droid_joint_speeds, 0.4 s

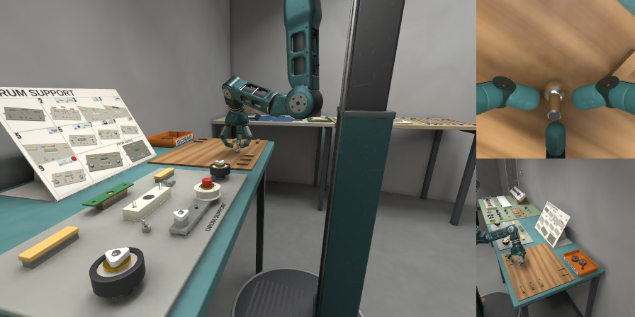R joints 16 -14 122 -35 -87 -122, 296 -130 22, 0 0 -100, -19 98 0, 32, tips 0 -24 137, 21 12 137, -21 12 137. Torso joints 774. Base. Camera -16 720 234, 33 -90 -28, -94 -34 -1

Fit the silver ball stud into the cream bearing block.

[0.00, 0.00, 0.00, 0.00, 0.00, 0.00, 0.86, 0.000, 0.018, 0.000, -0.011, -0.007, 0.000, 0.011, -0.007, 0.000, 0.000, 0.000, 0.000, 0.000]
